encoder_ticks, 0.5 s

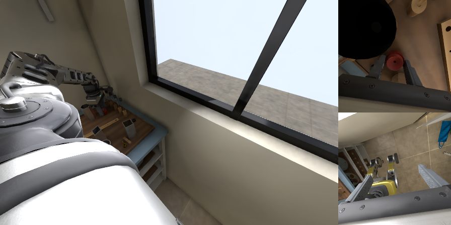R joints -4 131 43 129 -36 87 -124, 249 -205 405, 0 0 -100, 0 -100 0, 110. L joints 74 88 -120 48 -56 57 -91, 221 720 36, 0 0 -100, -66 -75 0, 45. Torso joints 455. Base. Head 43 44. Camera 100 56 533, 53 49 -69, 68 -73 0
2008,3541,2539,3521,1636,3035,636,110,2887,3046,683,2594,1414,2696,1014,45,455,0,0,2048,2537,2543

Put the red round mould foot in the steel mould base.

2008,3542,2540,3519,1637,3037,635,110,3004,3158,854,2703,1161,2878,1105,33,454,0,0,2048,2537,2543
